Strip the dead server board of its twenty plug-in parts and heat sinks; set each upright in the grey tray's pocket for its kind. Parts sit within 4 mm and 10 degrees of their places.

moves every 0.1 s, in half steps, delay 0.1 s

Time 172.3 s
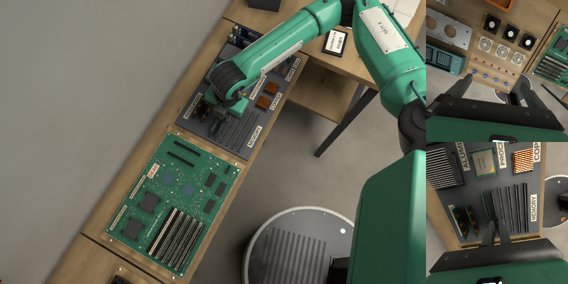C570 R508736357500600501588501452011e587672408 L457691201500600500527500596110e499649119

R467474415498500499500e418514476
R462488406
R460494404
R463498404
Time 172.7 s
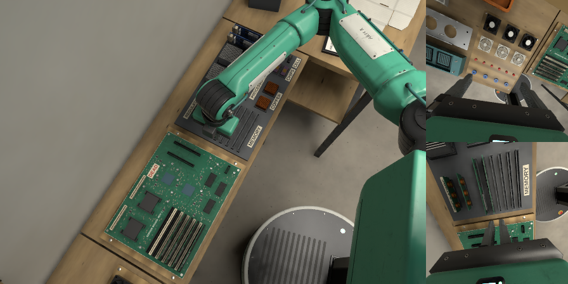C570 R499731336501600500588500452011e566676401 L457691201500600500527500596110e499649119

R464498405
R463498404
R462498406
R462500406
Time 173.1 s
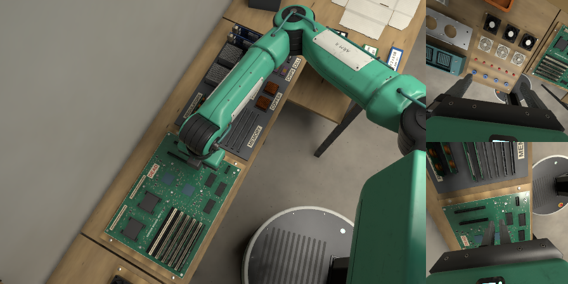C570 R490731315501600500588500452011e547681388 L457691201500600500527500596110e499649119

R463500407
R463498407
R463496407
R462498406
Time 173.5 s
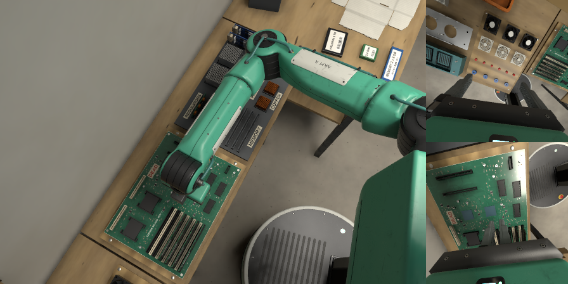C570 R482731297501600500588500452011e534684376 L457691201500600500527500596110e499649119

R463500407
R469504419
R474508431
R483510457
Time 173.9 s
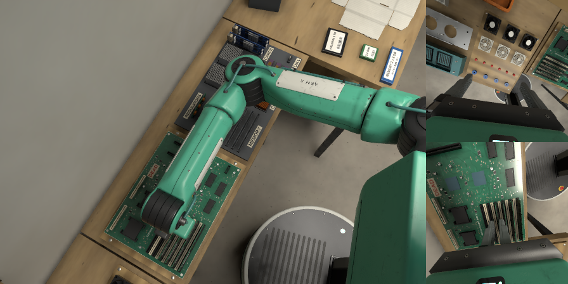C570 R473732276501600501588500452011e520685355 L457691200500600500527500596110e499649119

R492510478
R498508493
R501502498
hold
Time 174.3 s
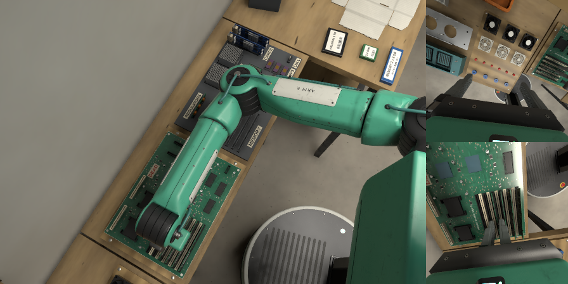C570 R472734273500600500588500452011e519686353 L457691201500600500527500596110e499649119

hold
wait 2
R503498503
R505498504
hold
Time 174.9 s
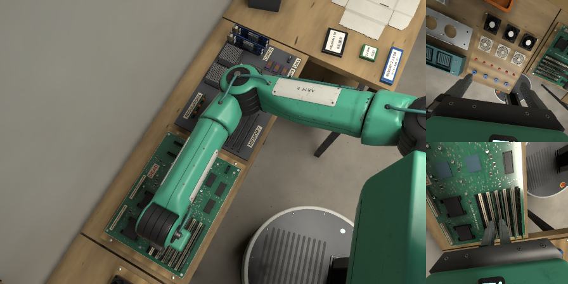C570 R472734273500600500588500452011e519686353 L457691201500600500527500596110e499649119

hold
hold
R502514501
R502528501
R502526501
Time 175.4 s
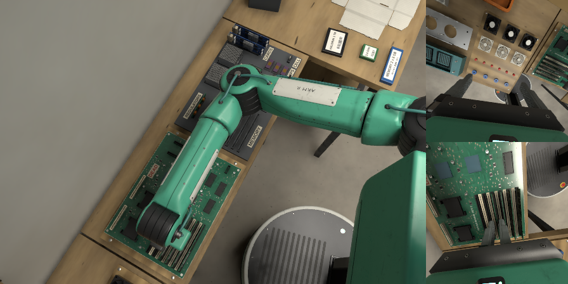C570 R472736273500600500588500452011e519687353 L457691201500600500527500596110e499649119

R502518501
hold
hold
R502498501502500501489
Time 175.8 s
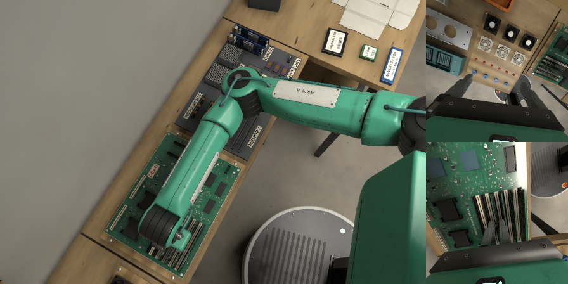C570 R472740273500600500588500452011e520688352 L457691201500600500527500596110e499649119

hold
hold
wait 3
R502492501
R502486501
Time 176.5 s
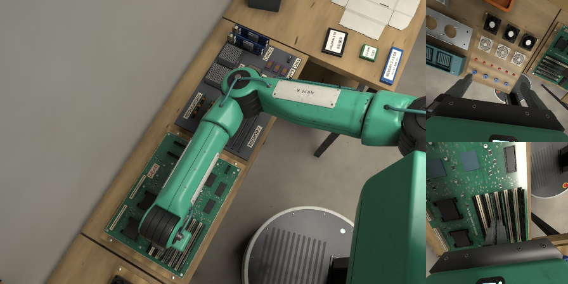C570 R472740273500600501588500452002e519688352 L457691201500600500527500596110e499649119

R502484501
R502480501
R504474501
R503462503
